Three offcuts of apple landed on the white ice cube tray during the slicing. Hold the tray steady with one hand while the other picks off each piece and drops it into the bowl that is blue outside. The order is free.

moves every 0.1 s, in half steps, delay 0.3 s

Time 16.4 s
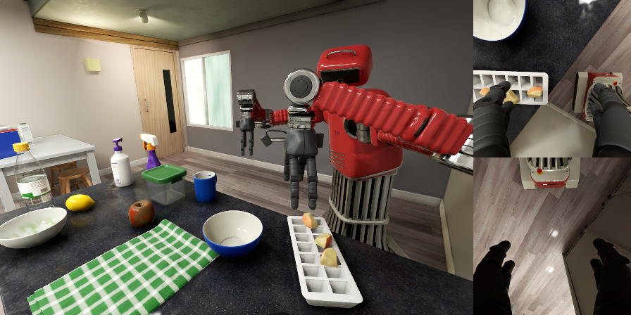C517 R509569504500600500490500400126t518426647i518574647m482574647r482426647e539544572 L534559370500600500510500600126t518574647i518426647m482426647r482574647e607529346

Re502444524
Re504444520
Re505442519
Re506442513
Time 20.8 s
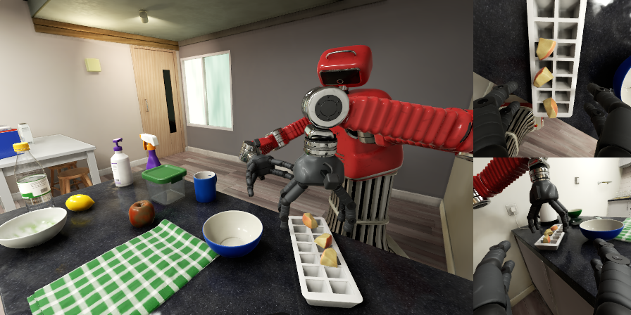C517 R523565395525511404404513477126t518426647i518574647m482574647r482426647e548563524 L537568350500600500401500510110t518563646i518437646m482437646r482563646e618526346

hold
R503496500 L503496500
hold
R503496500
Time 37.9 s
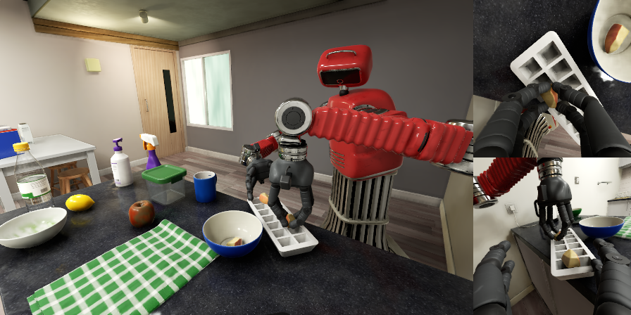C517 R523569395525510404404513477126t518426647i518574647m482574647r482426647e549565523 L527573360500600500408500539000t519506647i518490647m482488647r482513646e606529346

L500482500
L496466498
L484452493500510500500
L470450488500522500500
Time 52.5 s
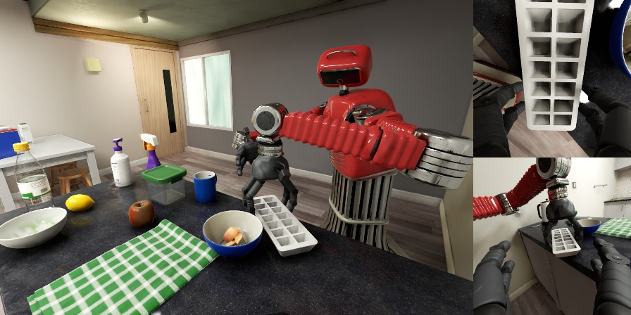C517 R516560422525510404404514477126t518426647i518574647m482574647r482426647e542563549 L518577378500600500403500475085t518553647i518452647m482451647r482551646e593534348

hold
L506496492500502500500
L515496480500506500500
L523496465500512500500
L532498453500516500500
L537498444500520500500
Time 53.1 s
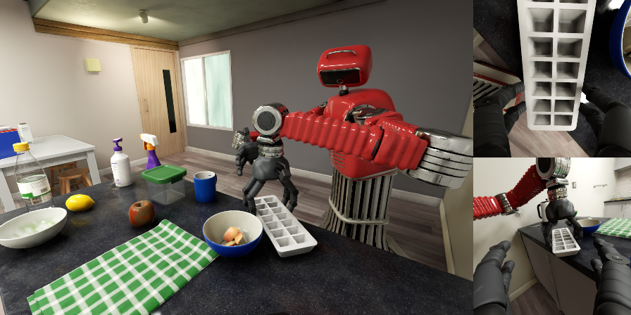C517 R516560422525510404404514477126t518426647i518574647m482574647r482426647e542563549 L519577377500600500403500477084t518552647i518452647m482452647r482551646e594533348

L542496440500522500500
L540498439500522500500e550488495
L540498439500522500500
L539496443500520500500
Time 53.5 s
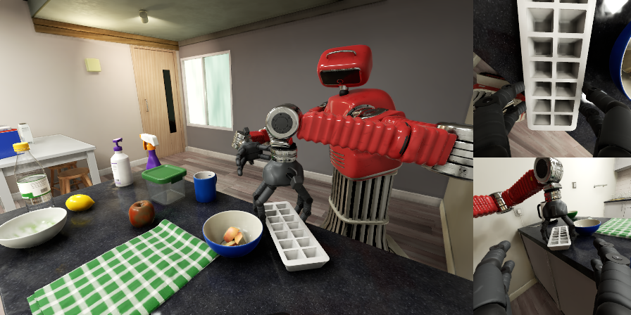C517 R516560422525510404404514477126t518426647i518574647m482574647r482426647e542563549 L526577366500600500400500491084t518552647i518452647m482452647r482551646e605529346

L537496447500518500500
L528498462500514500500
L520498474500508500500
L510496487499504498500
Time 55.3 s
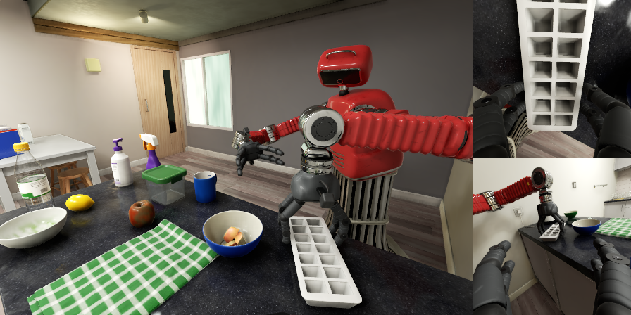C517 R516560422525510404404514477126t518426647i518574647m482574647r482426647e542563549 L536577350500600500400500510089t518554647i518450647m482450647r482553646e618526346

Lt500511500i500489500m500489500r500510501
Lt500506500r500506500
hold
Lt500499500
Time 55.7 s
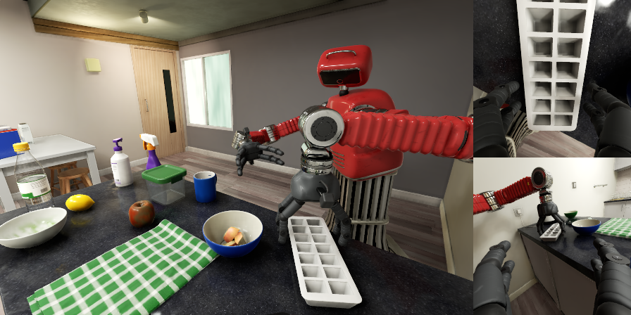C517 R516560422525510404404514477126t518426647i518574647m482574647r482426647e542563549 L536577350500600500400500510111t518565647i518438647m482438647r482564647e618526346

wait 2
L502494499
L502484499
L501468502
L501444502
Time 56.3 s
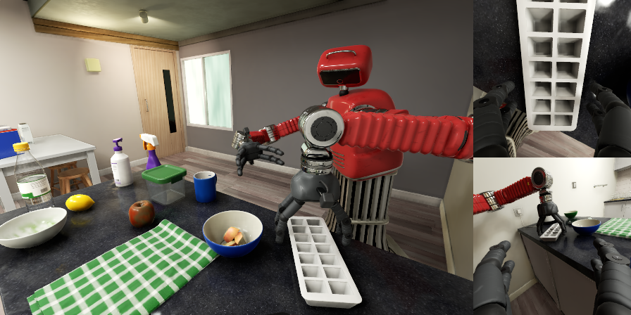C517 R516560422525510404404514477126t518426647i518574647m482574647r482426647e542563549 L536577350500600500400500510120t518568647i518432647m482432647r482568647e618526346

L504424505
L511416514
L519420526e489508499
L517440527
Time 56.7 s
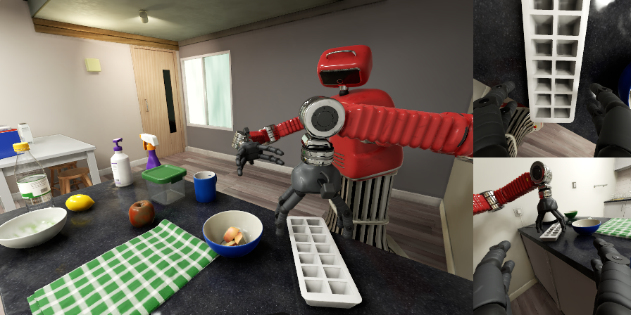C517 R516560422525510404404514477126t518426647i518574647m482574647r482426647e542563549 L536568350500600500400500510120t518568647i518432647m482432647r482568647e616526346

L512462521
L507480512
hold
hold
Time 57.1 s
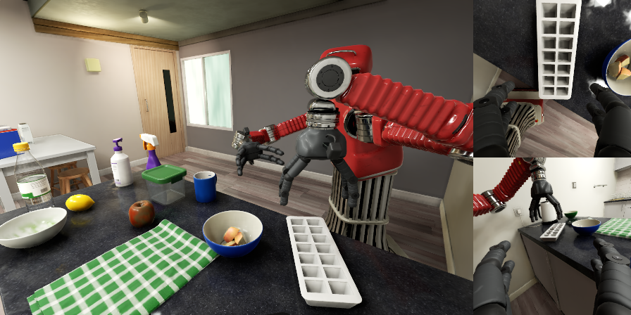C517 R516560422525510404404514477126t518426647i518574647m482574647r482426647e542563549 L539554355500600500400500510120t518568647i518432647m482432647r482568647e614527346

L503498500
hold
hold
hold
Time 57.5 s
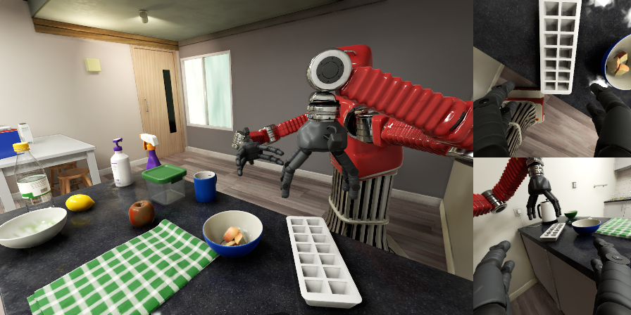C517 R516560422525510404404514477126t518426647i518574647m482574647r482426647e542563549 L540553356500600500400500510120t518568647i518432647m482432647r482568647e614527346

hold
hold
hold
hold
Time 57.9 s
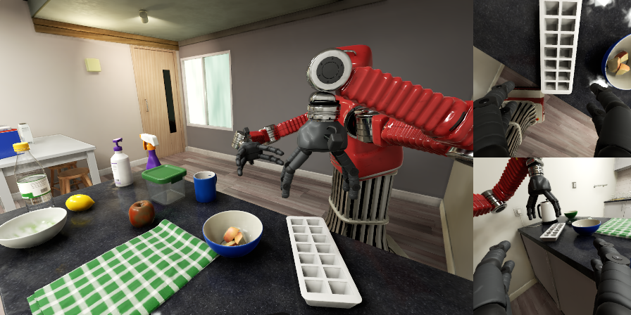C517 R516560422525510404404514477126t518426647i518574647m482574647r482426647e542563549 L540553356500600500400500510120t518568647i518432647m482432647r482568647e614527346

hold
hold
hold
hold
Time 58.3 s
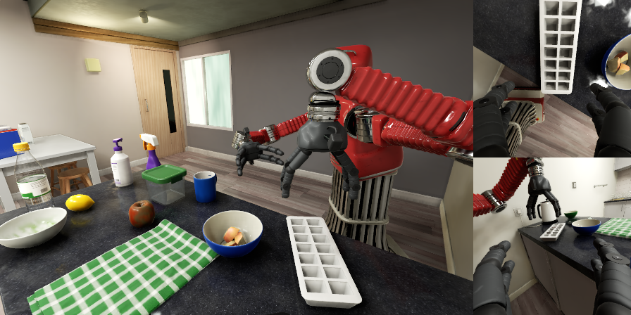C517 R516560422525510404404514477126t518426647i518574647m482574647r482426647e542563549 L540553356500600500400500510120t518568647i518432647m482432647r482568647e614527346

done
